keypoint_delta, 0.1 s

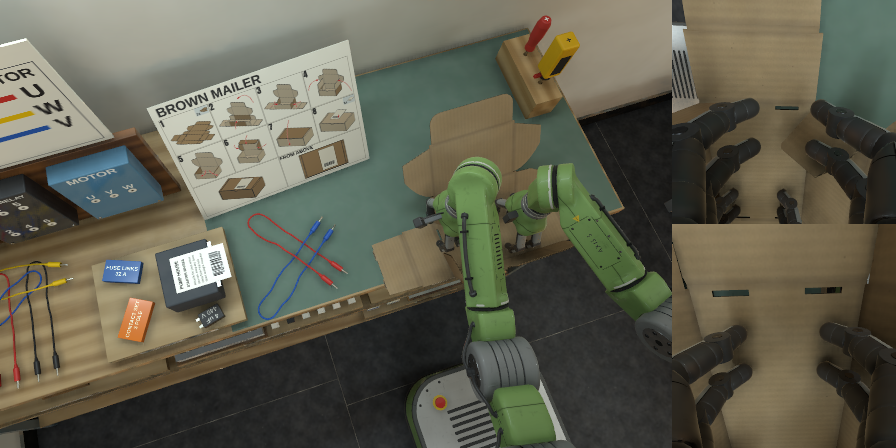R 398 1075 337, 0 100 0, 31 0 -95, 56, tips 18 -36 147, 18 36 147, -18 36 147, -18 -36 147. L 235 1025 321, 0 100 0, -31 0 95, 39, tips 19 28 146, 18 -27 147, -18 -28 146, -18 27 146. Base. Camera 1092, 0 95 31, 100 0 0

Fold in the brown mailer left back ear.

R501514498502501496500501505t500500500i500499501m500498500r500497501 L513512524500499504503499495t500500500i500500500m500500500r500500500 B500500500
